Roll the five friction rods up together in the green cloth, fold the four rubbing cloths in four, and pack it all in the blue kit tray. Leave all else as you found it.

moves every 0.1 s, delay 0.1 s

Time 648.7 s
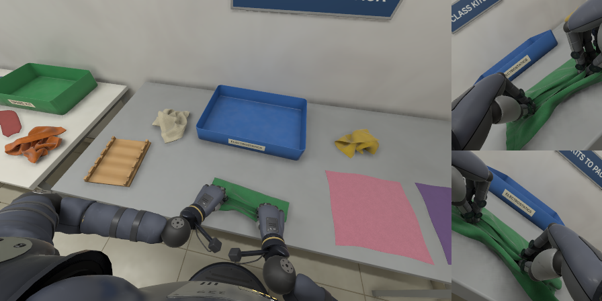C552 R530656303498589545513456589000t515540624i522549625m504546626r488546622l472549609e593625210 L499656314530589534455544423000t516455625i522448626m504449627r488453622l472451609e395603284 E510552

R502500505 L502500505499499501500
R502500505 L502500505499500501500
R502500505499500500500 L501500506
R502500506e504500508 L501501506499500500500
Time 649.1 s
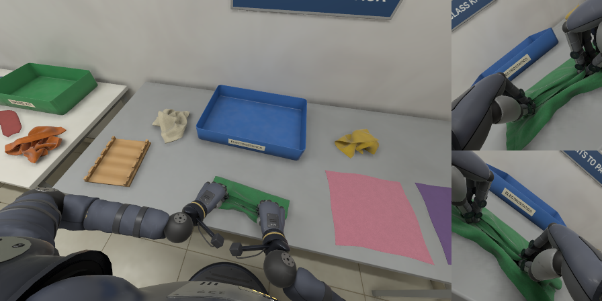C552 R530656305498590543513458590000t515540624i522549625m504546626r488546622l472549609e592625212 L499656317528590533455543422000t516455625i522448626m504449627r488453622l472451609e396602286 E510552

R502500506 L502501505
R502501505499499500500 L502500505499500501500
R502500505 L502500506
R502500505499500500500 L502500506
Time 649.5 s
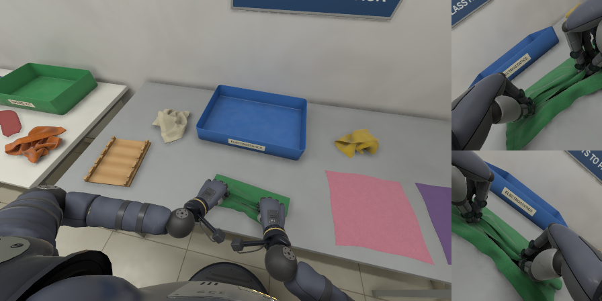C552 R531656307497591542512459590000t515540624i522549625m504546626r488546622l472549609e594625215 L500656319528591532454541421000t516455625i522448626m504449627r488453622l472451609e397602287 E510552

R501500504 L501500504499500500500
R501500503 L500500502
L500500501
hold
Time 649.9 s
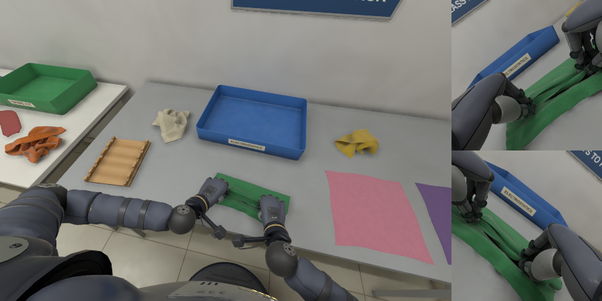C552 R532656309498591541512459591000t515540624i522549625m504546626r488546622l472549609e594626216 L501656320528591531454541421000t516455625i522448626m504449627r488453622l472451609e397602288 E510552

hold
hold
R500501499497500501500t501509497i498492497m501498498r500501500l500501501 L499501500498500501500t502472487i497518492m500510494l500499500
R500501498495500501500t501505499i499497499m500502499r500505500l500504501 L499501499496500503500t500483493i498511495m500506496r500498500l500498500
R500500498494500501500t500498500i499505500m500508500r500508500l500508500 L499500499495500504500t499503498i499496500m501496498r500492500l500492500e502494509
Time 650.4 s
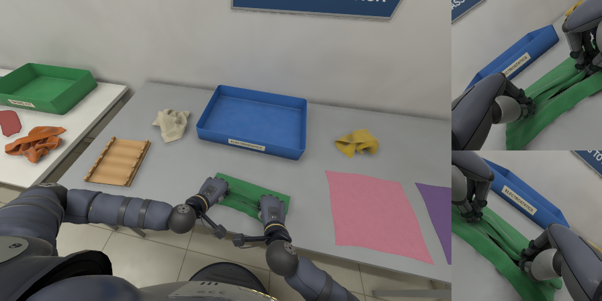C552 R531656308497593538513463592000t515540624i522550626m504548625r488548621l472551610e594626216 L500656320526592528454537420000t516454625i522447626m502450626r488452622l472450609e397601289 E510552

R500499498494500501500t500498501i499506500m500508500r500508500l500506500 L500499499495500503500t499504500i499501499m501499499r500496500l500496500
R500499498494500501500t500494501i499509499m500510500r500510500l500506500 L500499499495500503500t499512500i499493500m501492499r500492500l500491500
R499499497494500501500t500497501i500510500m500505501r500507500l500504500 L499500498494500503500t499509500i499497499m501495500r500496500l501496500
R499500497494500501500t500495500i500507500m500507500r500506500l500506500 L499500498494500503500t500509500i499494500m501492500r500492500l501493500
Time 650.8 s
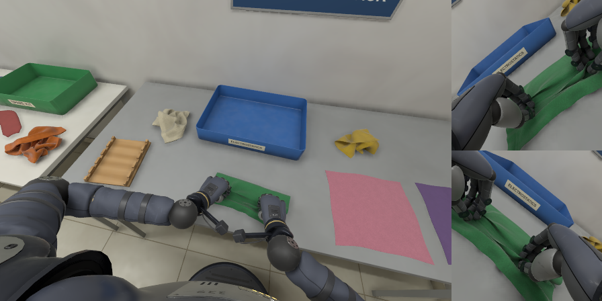C552 R531656306495596529513472595008t515536625i521559625m504558625r488559621l472559609e593626218 L500656319521595521452529417006t515463624i521442626m504443625r488444622l472442609e398599292 E510552

R499500498494500501500l500505500 L499499498495500503500t500504500i500498499m500497500r500496500l500496500
R500499499494500501500t500496500i500502500m500504500r500503500l500505500 L500499498495501503500t500504500i500496500m500496500r500494500l500494500
R500499498494500501500t500496500r500503500l500504500 L500499498495500503500t500503500i500496500m500497500
R499499498494500501500t500496500i500503500m500503500r500504500l500504500 L500499498495500503500t500504500i500495500m500496500r500495500l500496500
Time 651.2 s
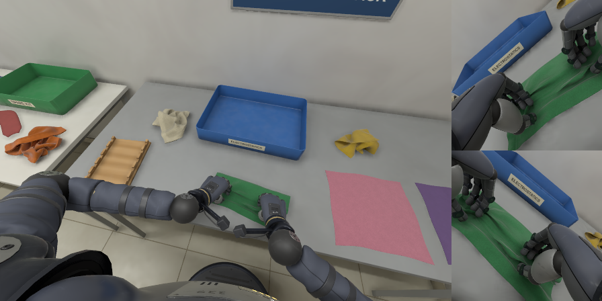C552 R531656305494598520514481597016t514531625i521563626m504563625r488563621l472565609e593626220 L499656318517598513451520415016t515469624i521438625m504438625r488437622l473435609e399598294 E510552

R499499498494500501500m500503500 L499499498495500503500t500503500i500496500m500497500l500496500
R500497498495500501500t501496500i500504500m500504500r500503500l501503500 L499497499495500503500t500504500i500496500m500496500r500496500l500496500
R501494498495500501500m500503500r500503500l501503500 L499495499495500503500t500504500i500496500m500496500r500496500l500496500
R501490498495500501500t500497500i500503500m500503500l500503500 L499490499495500503500
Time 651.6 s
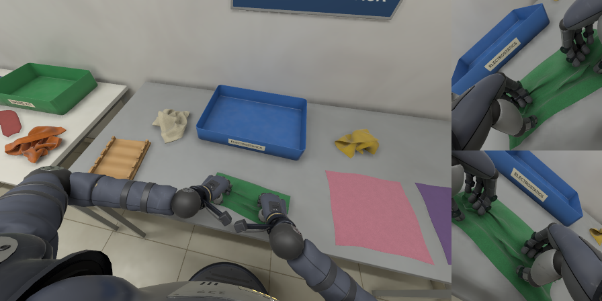C552 R531655304493599512514489598025t515527624i521567626m504567625r488567621l473569609e592627223 L499655317513599506450511414025t515473624i521433625m504433625r488432622l473430609e400596297 E510552

R501487498495500501500 L499487498496500502500i500499500
R501490499t500499500 L499491499498500501500e500492506
hold
hold
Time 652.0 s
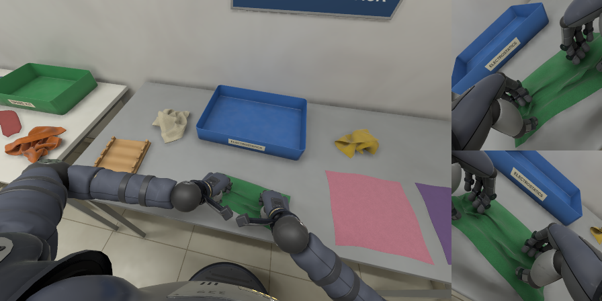C552 R531651303492599508514493599028t515526624i521568626m504569625r488568621l472571609e592627225 L498651316511599502450507414028t515475624i521432625m504432625r488431622l472429609e400593299 E510552

hold
R505497499499503499500 L497496502499498501500
R511493498498505499500t500499500r500501500l500501500 L493492504499496502500i500499500
R516489497497507499500e504499503 L490488506499494503500
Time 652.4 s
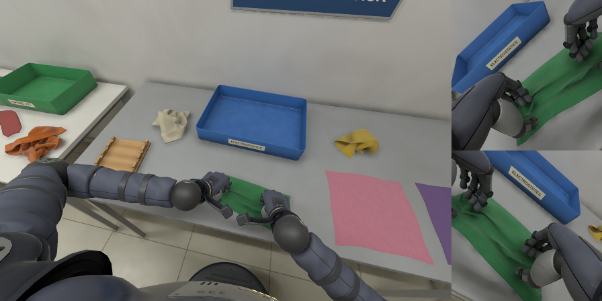C552 R533650303493599507518495598028t515526624i521568626m504569625r488569621l472571609e592627225 L497650317510600501452506412028t515475624i521432625m504432625r488431622l472429609e400592299 E510552

R520486496497509498500i500501500 L489486506498493503500t500501500m500499500l500499500
R522485495497509498500 L488485507498492504500
R521486495496509498500 L488486507498492504500
R516490496497507498500 L490490505499494503500
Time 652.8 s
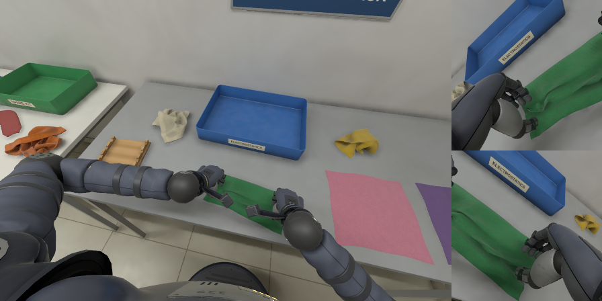C552 R543644301496600503531499595029t515525624i521569626m504569625r488569621l472571609e593626226 L492644320504600499463501407030t515476624i521431625m504431625r488431622l472428609e399589301 E510552

R510493499498505499500 L494493504499497501500
R505497500 L497496502
L499499500500499501500
L500500500
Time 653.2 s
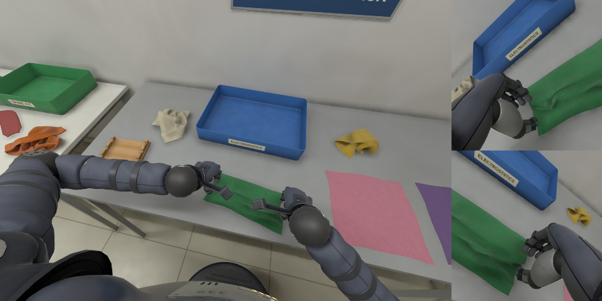C552 R545642300497600501535500594029t515525624i521569626m504569625r488569621l472571609e593626226 L490642321503600499466500406030t515476624i521431625m504431625r488431622l472428609e398588301 E510552

L501500500500500500500
L500500500
hold
Rt500502500i500498500r500499500l500499500 L500500500t500499500r500501500l500501500
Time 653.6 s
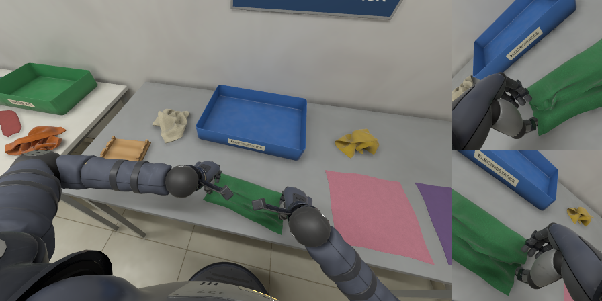C552 R545642301497600501535500594029t515525624i521569626m504569625r488569621l472571609e593626226 L490642321503600499466500406030t515476624i521431625m504431625r488431622l472428609e398588301 E510552

R500501502t500501500i500499500m500499500 L504501501500500499500t501494499i500502500m500501500
R499502505501500501500t500503500i500497500m500497500r500497500l500497500 L508503502t500497500i500503500m500503500r500503500l500503500
R498504509501500502500t501507499i500496499m500498500 L510505503499500498500t501495499m500501499l500503500
R498506510501500503500t500503500i500496500m500497500r500498500l500497500 L512507504499500497500t501488497i500506498m500504499r500504500l500505500
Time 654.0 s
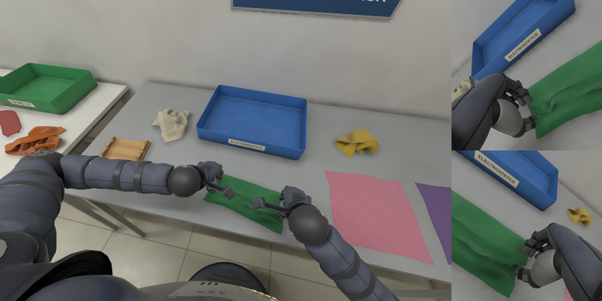C552 R545643303495600502535500594022t515529624i521566625m504567625r488567621l472569609e592627227 L492643322505600498466500406023t515471624i521433625m504433625r488433622l472431609e400589302 E510552

R498508509501500503500t500504499i500497499r500496500l500496500 L512509504499500496500t500498500i500504500m500504500
R499510509502500503500t501511497i500494498m500496499r500494500l500494500 L511510504499500496500t499501502m500503501r500505500l500505500
R499510508502500503500t500503500i500496500m500495500r500496500 L510510504499500497500t499502502i500502501m500503501l500504500
R499511507501500503500i500499501r500496500l501494500 L510511503499500497500t500498500i500504500m500504500r500505500l500506500e506504502
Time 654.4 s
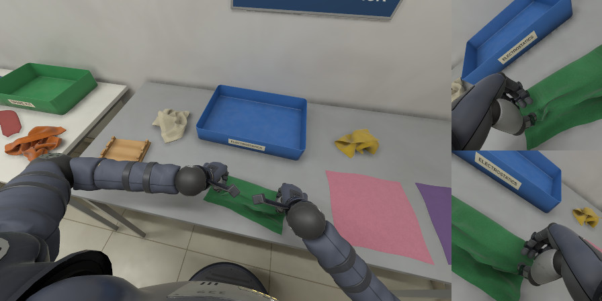C552 R544647307491600504535500594009t516537623i521560624m504562625r488561621l472563609e593627226 L498647323510599496466500406016t515468625i521438625m504436625r488439622l472437609e403592302 E510552

R498513506t499498502i500499501m500496500r500496500 L509513502t500495500i500505500m500505500r500504500
R498514505t499501501i500496500m500495500r500496500l500494500 L507513502i500505500m500505500r500505500l500506500
R499511503t500503500m500495500r500496500l500494500 L504511501t500496500i500505500m500505500r500505500l500506500
R500507501t500505500i500496500m500495500r500496500l500495500 L502507500t500495500i500505500m500505500r500505500l501505500
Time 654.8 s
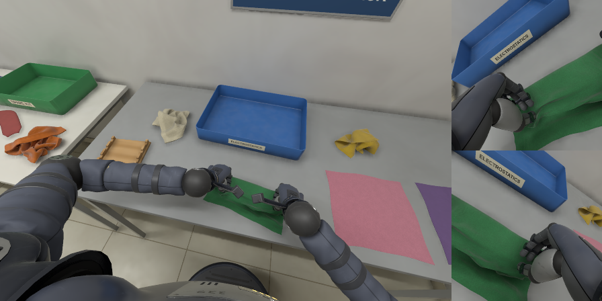C552 R543652309489599504534500594006t515536624i521557625m504556625r488557621l472556610e592627225 L501652324511599496466500406005t515463624i521444625m504443625r488444622l472444610e406594302 E510552

R500503500t500505500i500496500m500495500r500495500 Lt500495500i500505500m500505500r500505500
Rt500504500i500496500m500495500r500495500 Lt500495500i500504500m500505500
Rt500505500i500495500m500495500r500495500l500495500 L500500500t500496498i500503499m500502499
R500500500t500505500i500495500m500495500r500495500 Lt501487495i499508497m500504498
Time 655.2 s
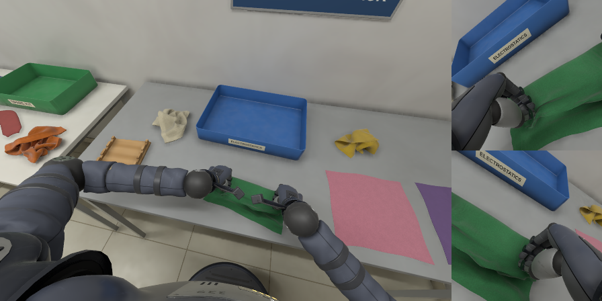C552 R543653309489599504535500594000t515541625i521553626m504550625r488551622l472552610e592627225 L501653324512599496466500406000t515459624i521448626m504448625r488449622l473447609e406595302 E510552

Rt500506500i500494499m500496500 Lt503478490i499513494m500506497r500504500l500504500
R500500500t500506499 Lt504473487i499516493m500507497
Rt501510496i500493497m501497498 Lt504475488
Rt502522492i499487495m501494497 Lt503480491i499514494m501504498r500499500l500499500
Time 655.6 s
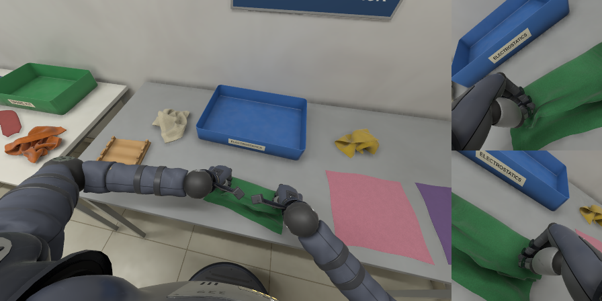C552 R543653309489599504535500594000t515542625i521551626m504548626r488547622l472549610e592627225 L501653324512599496466500406000t514454623i521448626m504450624r488453622l473450610e406595302 E510552

Rt503532486i498482492m501491495 L500501500t504477489i499517493m501506497r499500500l500501500
R500501500t503532486i497481492 Lm501506497r500501500
L500502500r500501500
L501502500
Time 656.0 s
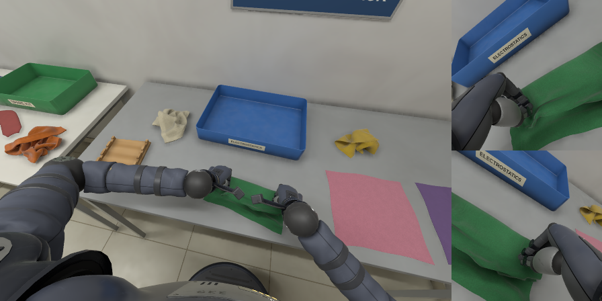C552 R543653309489599504535500594000t513546624i521551626m503547626r488547622l472549610e592627225 L501654324512599496466500406000t513454623i516446626m504450625r488453622l473451610e406595302 E510552

L501502499
R500501500 L500503500
R500501502 L500502501
R501501503 L501502503
